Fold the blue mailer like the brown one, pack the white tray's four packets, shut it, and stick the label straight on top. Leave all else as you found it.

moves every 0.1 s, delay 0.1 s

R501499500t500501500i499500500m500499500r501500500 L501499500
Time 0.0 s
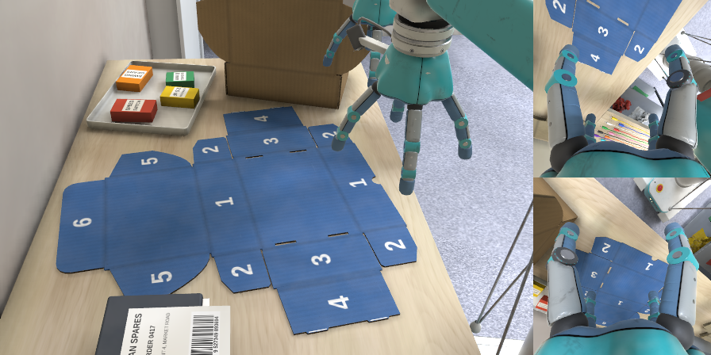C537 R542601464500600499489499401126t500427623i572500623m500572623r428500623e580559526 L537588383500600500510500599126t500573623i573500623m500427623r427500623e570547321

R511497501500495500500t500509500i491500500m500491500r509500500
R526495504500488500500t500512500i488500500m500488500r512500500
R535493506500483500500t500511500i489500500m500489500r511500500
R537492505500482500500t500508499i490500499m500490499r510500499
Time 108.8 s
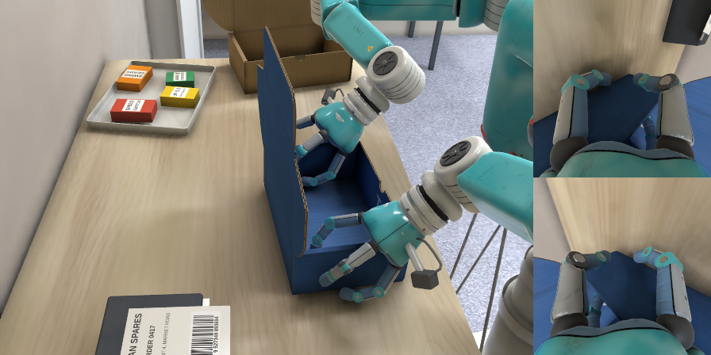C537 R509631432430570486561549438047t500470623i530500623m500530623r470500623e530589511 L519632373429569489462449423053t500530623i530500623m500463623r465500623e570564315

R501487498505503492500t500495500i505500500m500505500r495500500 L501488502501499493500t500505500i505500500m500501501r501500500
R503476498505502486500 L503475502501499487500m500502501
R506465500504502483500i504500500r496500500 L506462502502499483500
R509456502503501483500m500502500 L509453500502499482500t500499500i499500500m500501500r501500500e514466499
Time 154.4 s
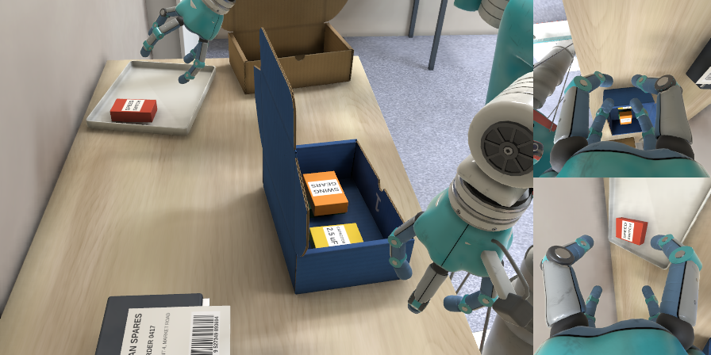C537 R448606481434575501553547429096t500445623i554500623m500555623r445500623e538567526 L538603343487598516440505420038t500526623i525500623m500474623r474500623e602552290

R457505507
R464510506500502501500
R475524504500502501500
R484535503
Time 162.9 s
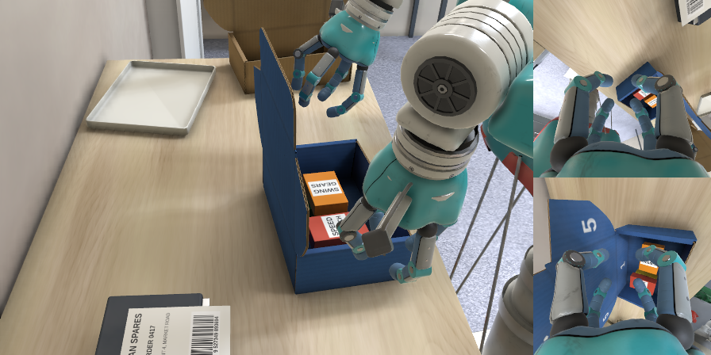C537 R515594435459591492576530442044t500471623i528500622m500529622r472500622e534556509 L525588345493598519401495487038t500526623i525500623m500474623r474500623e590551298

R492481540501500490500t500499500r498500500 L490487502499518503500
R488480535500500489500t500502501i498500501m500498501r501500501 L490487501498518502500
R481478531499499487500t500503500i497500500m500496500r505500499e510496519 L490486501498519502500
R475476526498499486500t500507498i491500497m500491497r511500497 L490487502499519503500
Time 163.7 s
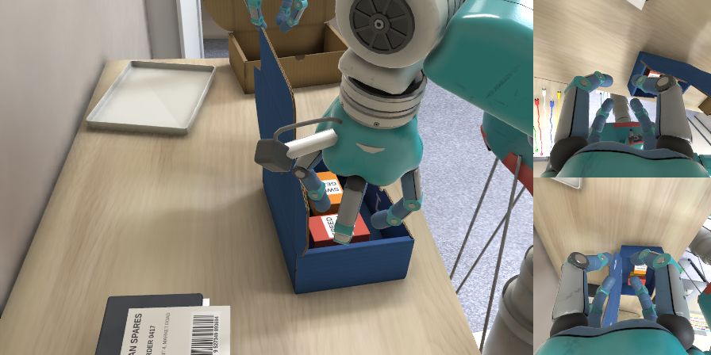C537 R497577453497599485583495444035t500475622i523500622m500523622r477500622e536554515 L516579346496598518407490536038t500526623i525500623m500474623r474500623e580550308

R489497477497500494500t500499501i503500501m500502501r497500501 L492491507499515502500
R500507467499500498500 L491493512499514502500
R503507476 L490501526499511501500
R502502492500501500500 L491508536499507501500
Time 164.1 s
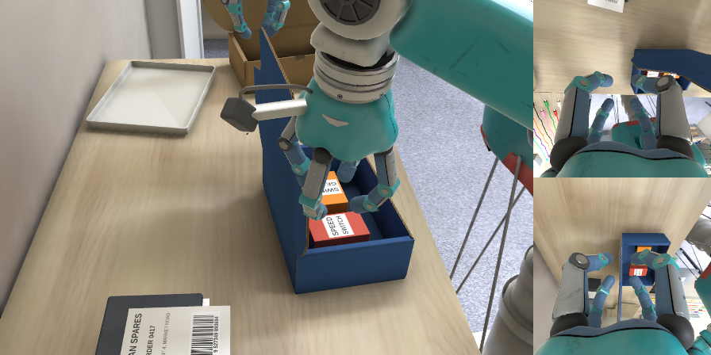C537 R494578442503599483583488445037t500475623i525500623m500525623r475500623e533555505 L512577352498598517417488554038t500526623i525500623m500474623r474500623e575550316

L495506527
hold
L501499499
hold
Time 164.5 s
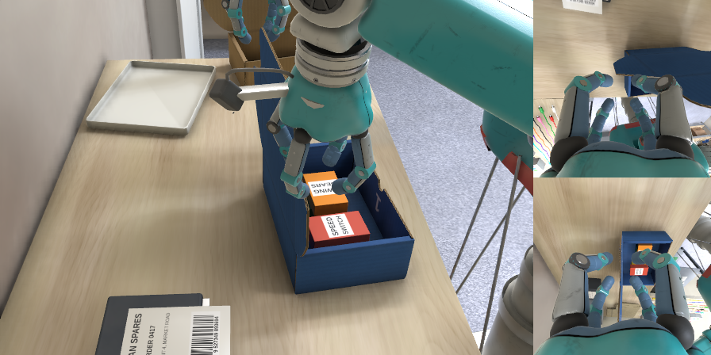C537 R494578443503599483582488444037t500474623i526500623m500525623r475500623e533555505 L510579359497599517418488557038t500526623i525500623m500474623r474500623e573550320

hold
hold
R501509498 L501509501500501500500
R501519496e498508503 L500519503
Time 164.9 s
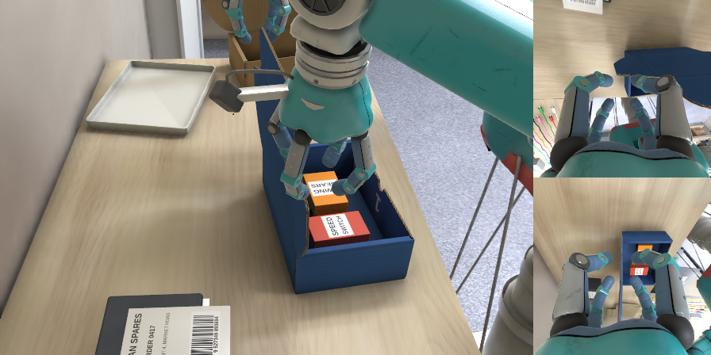C537 R495580442503599483582488445037t500474623i526500623m500525623r475500623e533556505 L510581359498599517419488557038t500526623i525500623m500474623r474500623e573551319

R501523496500500499500e499509505 L498523503500502499500
R501522496 L499522503
R502522496 L499522504500502500500
R502521496t500505500i496500500m500496500r504500500 L499521503t500496500i496500500m500504500r504500500
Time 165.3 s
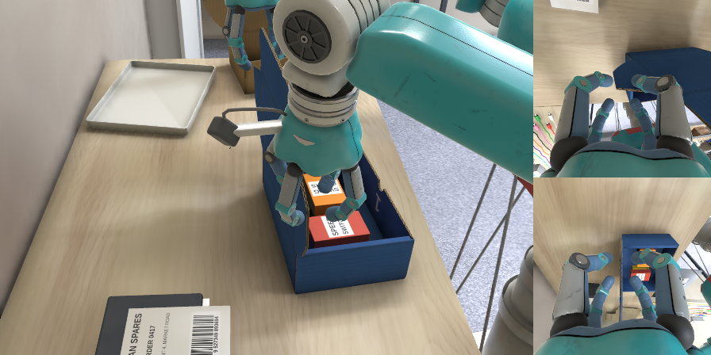C537 R495590440504598483582487444037t500474623i526500623m500525623r475500623e532560507 L509592361499599517420489559038t500526623i525500623m500474623r474500623e571556318

R501513498i495500500m500495500r505500500 L500514502501501499500t500495500m500505500r505500500
R501505499t500505500 L501504501i495500500m500505500
Rt500505500i495500500m500495500r505500500 Lt500495500i495500500m500505500r505500500
Rt500505500i495500500m500495500r505500500 Lt500495500i495500500m500505500r505500500
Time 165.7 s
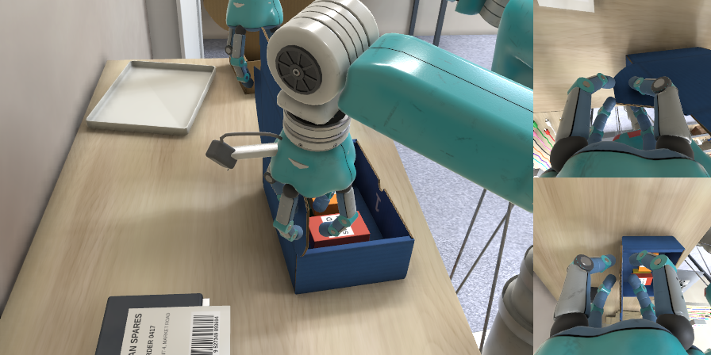C537 R495594440504598483582487444027t500480623i521500623m500520623r479500623e531562507 L509596361500598517421489560028t500521623i521500623m500479623r479500623e571558318

Rt500505500i495500500m500495500r505500500 Lt500495500i495500500m500505500r505500500
Rt500505500i495500500m500495500r505500500 Lt500495500i495500500m500505500r505500500
Rt500505500i495500500m500495500r505500500 Lt500495500i495500500m500505500r505500500
Rt500505500i495500500m500495500r505500500 Lt500495500i495500500m500506500r505500500
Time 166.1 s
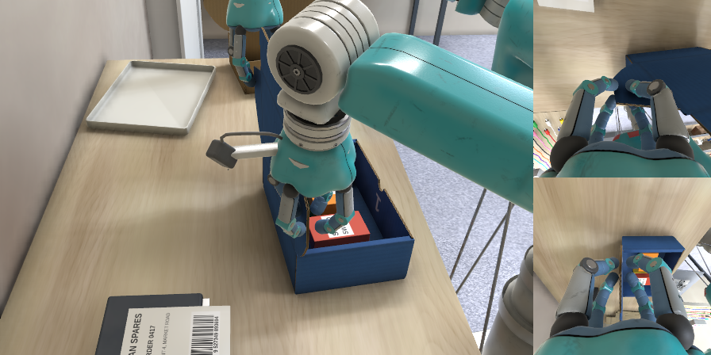C537 R495594440504598483582487444015t500487623i515500623m500515623r485500623e531562507 L509596361500598517421489560016t500514623i515500623m500485623r485500623e571558318

Rt500505500i495500500m500495500r505500500 Lt500495500i495500500m500506500r505500500
Rt500505500i495500500m500494500r505500500 Lt500495500i495500500m500506500r505500500
Rt500506500i494500500m500494500r506500500 Lt500495500i495500500m500506500r505500500
Rt500500499i494500500m500499500r506500500 Lt500500499i494500500m500501499r506500500
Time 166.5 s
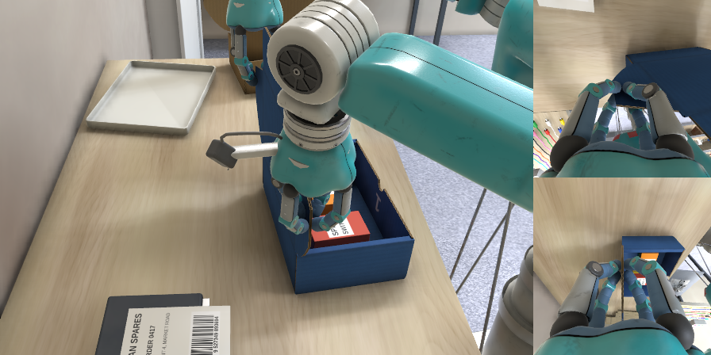C537 R495594440504598483582487444006t500491624i511500624m500511624r490500624e531562507 L509596361500598517421489560007t500510624i510500624m500489624r490500624e571558318

R501499500500501500500t500500499i499500499m500500499 L501499500500499501500t500501499i494500499r501500499
R504499500500508500500t500509495i489500494m500488493r510500494 L504499502500492501500t500492496i491500495m500512494r509500495
R508499499500515501500t500516491i481500487m500479487r518500487 L507499504500485501500t500485493i483500488m500521488r518500488
R510499498499518501500t500520488i475500482m500473482r523500482 L509499506500482501500t500482489i476500481m500527482r525500482e509492491
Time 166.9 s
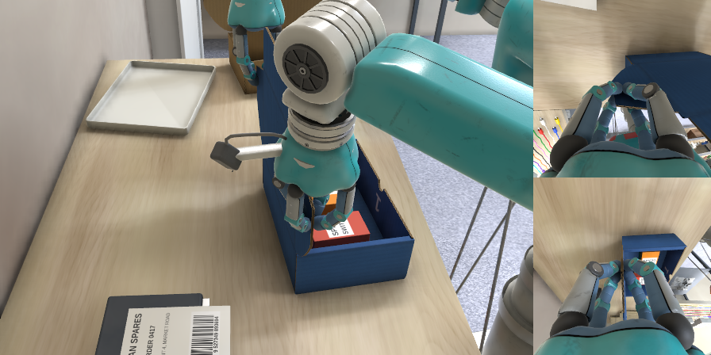C537 R496594440501599483575488435004t500492623i509500623m500509623r493500623e532562509 L510596362497598517414489550003t500508623i508500624m500492623r492500623e572558316

R511499497499518501500i477500483m500475483 L509499507500481502500m500525483r524500483e508492492
R511498496499518502500t500518489i478500485m500476484r522500484 L509498508500481502500t500484490r523500484
R510498495499518502500 L509498508501481501500i478500484r522500484
R510499494498518502500 L508498509501482501500
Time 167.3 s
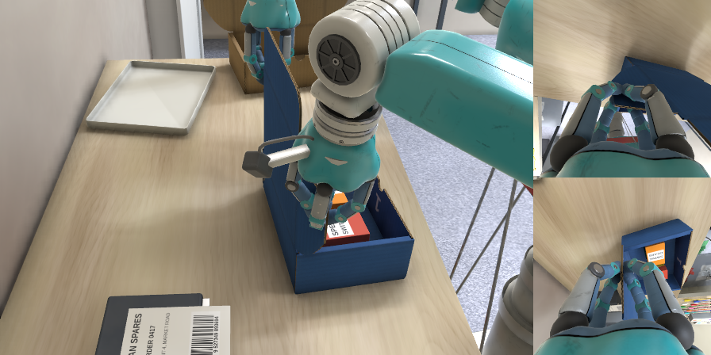C537 R500595439495598483555489417002t500493623i508500622m500508623r493500623e533561512 L513596363490598515404487523001t500507623i508500623m500493623r493500622e575555312

R511499494498519502500 L508499509501482502500
R511499494498519501500e503492502 L508499510501482502500i477500484r522500485
R510499494499518501500e502493500 L508499509501481502500
R510499494499518501500e502495501 L508499509501481501500
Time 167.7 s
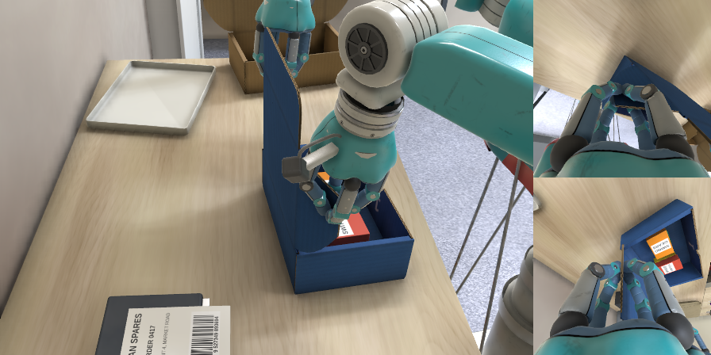C537 R503595438488598484529488405002t500493623i508500623m500508623r493500623e534558513 L517596366484598512401484495001t500507623i508500623m500493623r493500622e578552311

R510499495499518502500 L508499508501482501500
R510499495499518502500 L508499508500482502500
R510499495498518502500 L508499508500481502500
R510500495498518502500 L508499508501481502500
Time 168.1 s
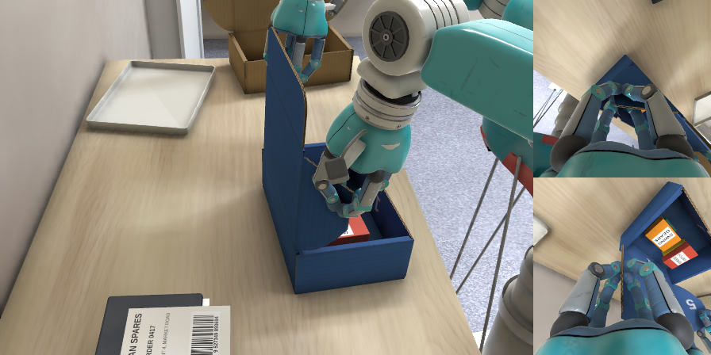C537 R507595436482597486502487401002t500493623i508500623m500508623r493500623e535556513 L519597368479597507407482468001t500507623i508500623m500493623r492500623e579550311

R510500495498518503500 L508499508501482502500
R509500494498518503500 L507500508501482503500
R508501494497518503500 L506500509502482504500
R508501494497518504500 L506501509502482505500t500484489i478500484m501524483r522500485
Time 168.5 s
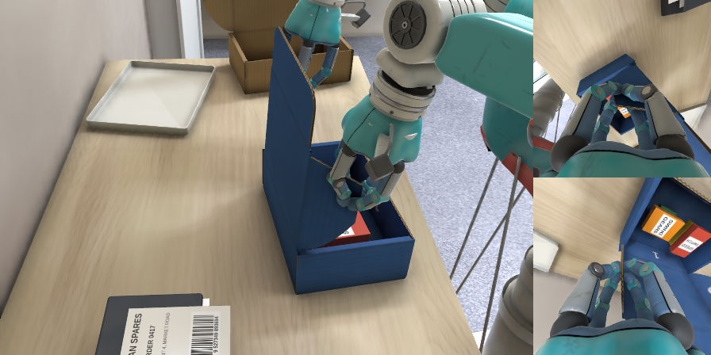C537 R510596434474596489476483404002t500493623i508500622m500508623r493500623e535555511 L522597372473596503420479444001t500507623i508500623m500493623r492500623e579547312

R508502494497518504500 L505501508502481505500e500491507
R508502494496518504500 L505501509502481504500
R508502494496517504500 L505502509502482504500
R508503494497516505500 L506502508502483506500
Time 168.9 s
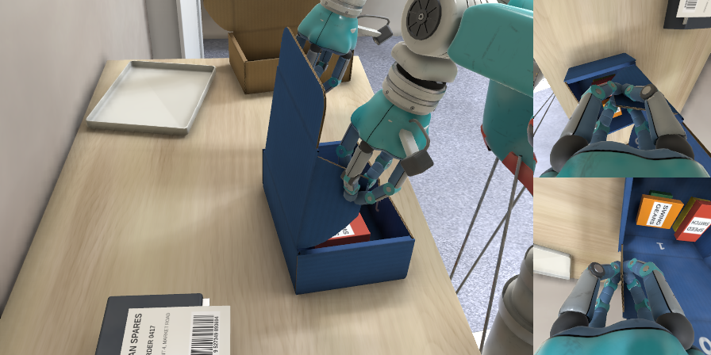C537 R514597431465593492451475417002t500493623i508500622m500508623r493500623e534553508 L524598376465594496443475422001t500507622i508500623m500493623r492500623e579544316

R510504495497514507500 L508504507501485508500
R513508499496508512500e501497498 L512507505499491512500
R515511502496503516500e502496502 L515511503498497516500i478500485m501524483
R514514503497500518500e500500499 L515513502497500517500m501524483
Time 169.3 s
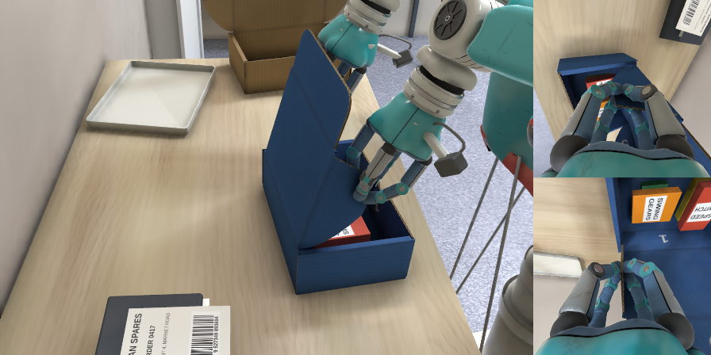C537 R519601431447584492449461423002t500493623i508500622m500508623r493500623e534552507 L529602378447584490457464417001t500507622i508500623m500493623r492500623e579541317

R513515503498499519500i479499486r522499484 L515514501497500518500m501524483
R513516504498498518500i479499486r522499484 L514516501497501518500m501524483
R511515503498498517500i479499486r522499484 L513515501497502516500m501524483
R507508502499499510500i479499486r522499484 L508509501498501510500m501524483
